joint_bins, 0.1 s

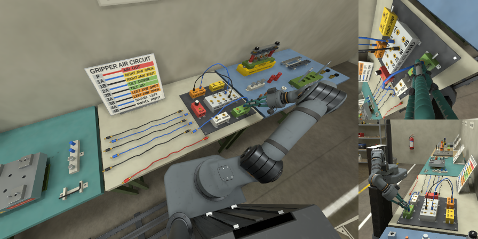R joints 89 -30 51 76 26 77 -111, 459 -437 87, 56 37 -74, 18 -93 -33, 12. Torso joints 736. Base. Head -13 55. Camera 11 153 709, 56 -13 -82, -22 -98 0

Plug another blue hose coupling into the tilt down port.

128 128 128 128 128 128 128 50 128 128 128 128 128 128
